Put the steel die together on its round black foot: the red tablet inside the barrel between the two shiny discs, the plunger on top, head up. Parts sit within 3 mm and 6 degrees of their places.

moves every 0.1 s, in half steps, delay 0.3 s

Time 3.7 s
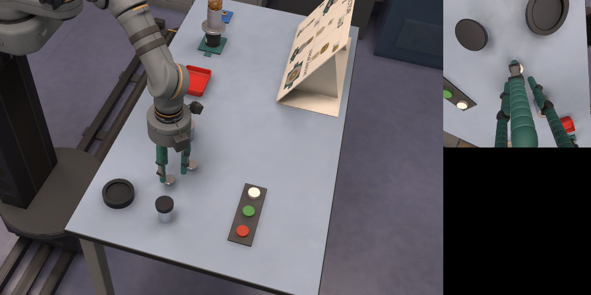C550 R485750442500600500400500503051e453643480

hold
R500504500
R497510500
R497516500
R496522501
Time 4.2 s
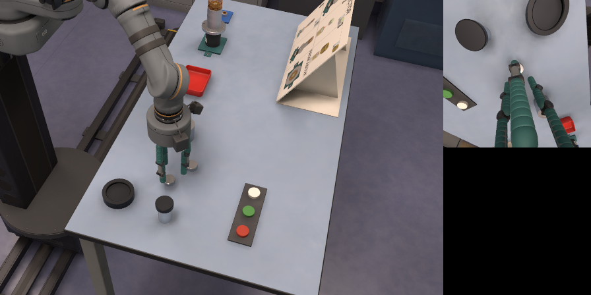C550 R485750442500600500400500503051e453643480

R497524503
R498524501
R500520500
R499514498500500500476
R499506498
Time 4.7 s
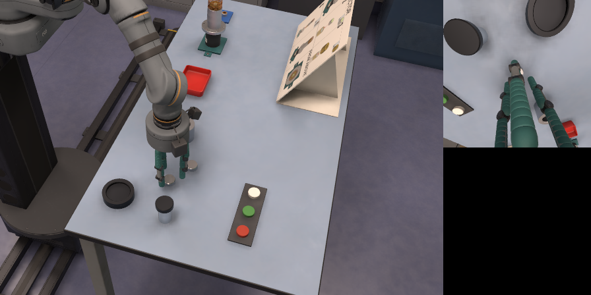C550 R484755443500600500400500503051e454645479

R500504500
hold
hold
hold
R493486498500506500500
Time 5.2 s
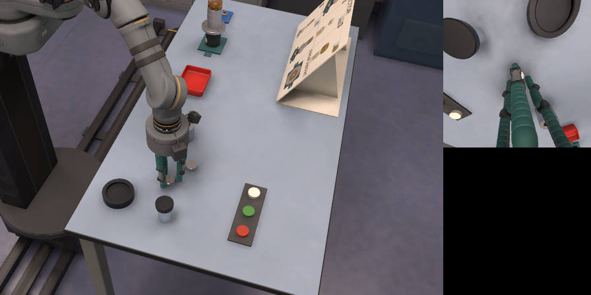C550 R484758443500600500400500503032e455647478

R486472496500514500494
R470464489499520498500
R452466483500524500500
R437472474500528500500
R429478470501530502500
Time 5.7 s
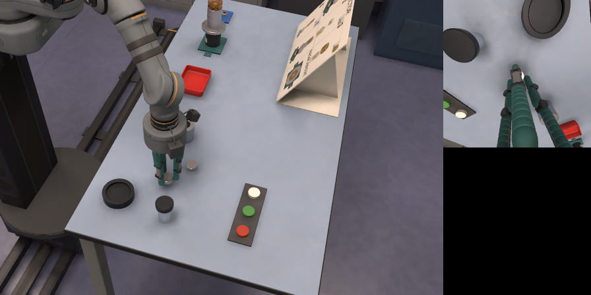C550 R482754442500600500401500510031e453645479

R425486471501532502500
R426492473501532502500
R433498475500528500500
R443506477500524500500
R462512485500518500500
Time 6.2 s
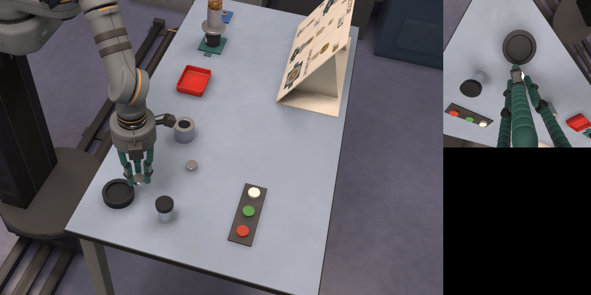C550 R463748435500600500407500538031e443638476

R478512492500510503500
R492508496500504503500
hold
hold
R500498500
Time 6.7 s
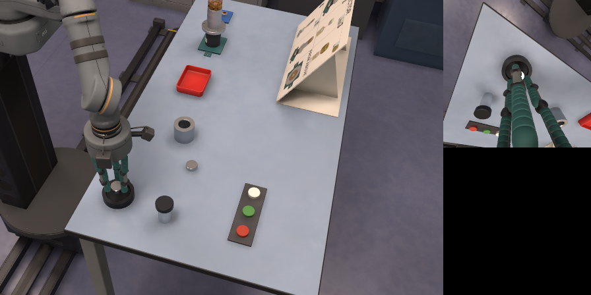C550 R452750431500600500415500553031e435637472

hold
R501504502
R504508502
R504510502
R501510502
R500510500
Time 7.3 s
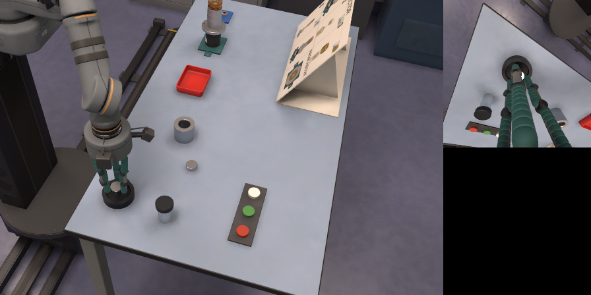C550 R452751431500600500415500553031e435638472

R500510500
R500508500
R500504500499500498500
R500502500
R500502500
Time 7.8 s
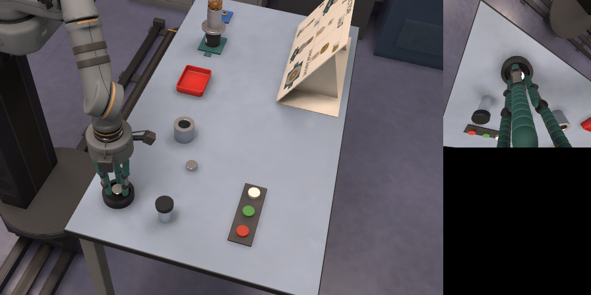C550 R453754431500600500415500553031e436640471

R500504500
R500504500
R500500500
hold
hold
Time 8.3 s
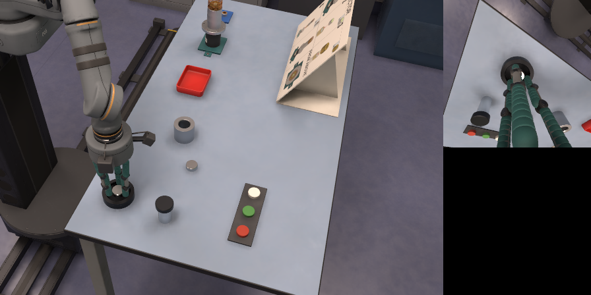C550 R453755431500600500415501553031e436640471

hold
hold
hold
R500500500500500500510
hold
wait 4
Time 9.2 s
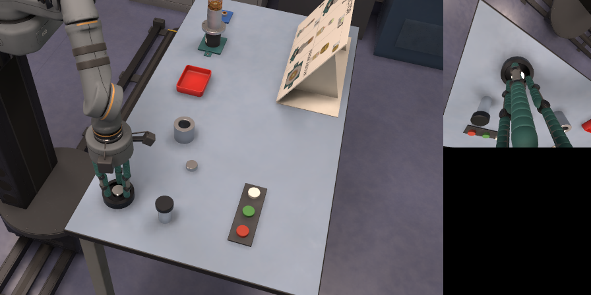C550 R453755431500600500415501553041e436640471

R502482499499500498500
R509460498498498494509
R525446492495496488500
R545442486493496485500
R567448478492496484500
R585460471490494482500
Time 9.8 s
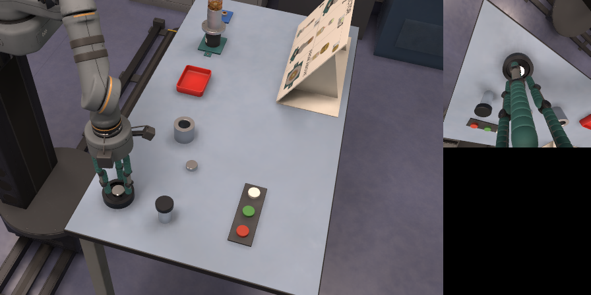C550 R454749430504600498415504552044e435637473

R593474468492494481500
R594482466492494481500
R597490467491494479500
R597496467488494479500
R597504467489494480500
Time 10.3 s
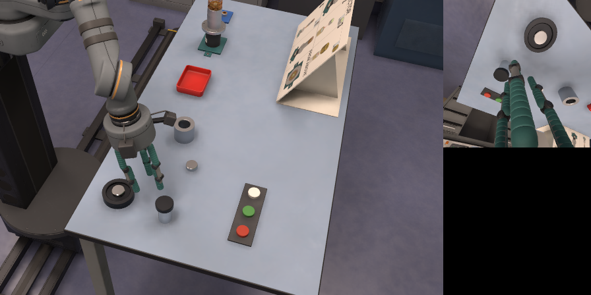C550 R475738423520598491415522547050e438634476

R597508467491494479500
R597512464489494478500
R594514464488494479500
R595520468488494479500
R593526468488496479500
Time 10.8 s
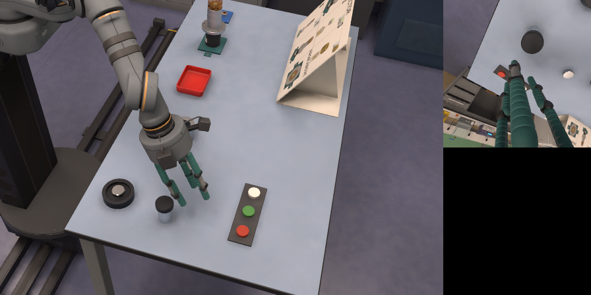C550 R502738414537591484418540540050e445643472

R582532471489496480500
R565534475492496484500
R542532481494496487500
R522526489495498491500
R508514494498500494500
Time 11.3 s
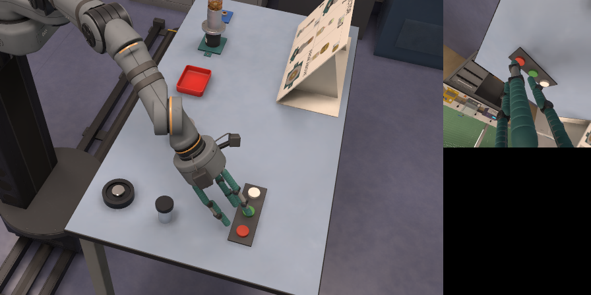C550 R526745406553582479424557531050e452661467

hold
hold
R500502500
hold
hold
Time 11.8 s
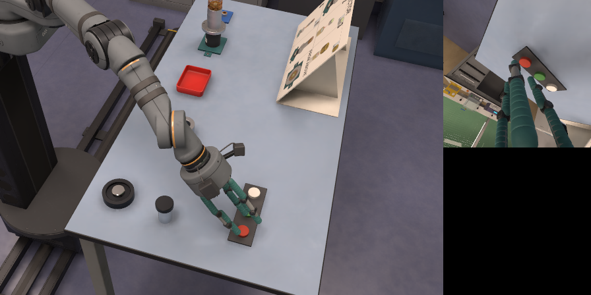C550 R530749405557579478427561529050e453671465

R499502498
R500506497
R500510497
R502512499
R503510500
R501510502
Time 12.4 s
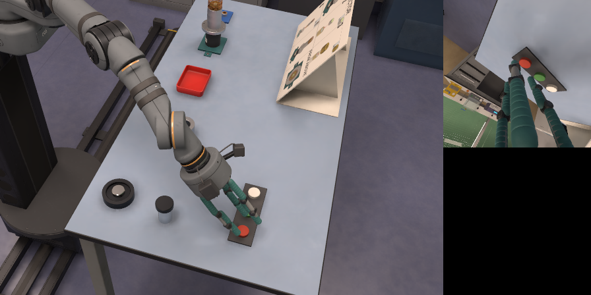C550 R530750404557579478427562529050e453672465

R500512500
R500512500
R499512498
R499510498
R500508500
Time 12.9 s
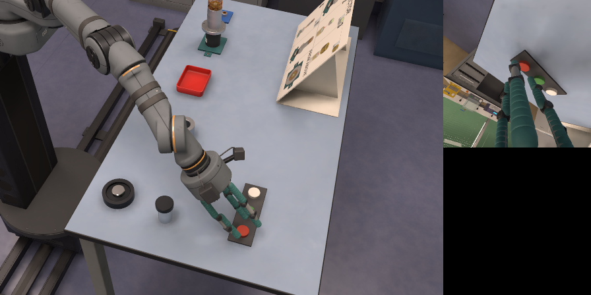C550 R530753404557579478427562529050e453674464

R501506502
R500506500
R500504500
R500504500
R501504502
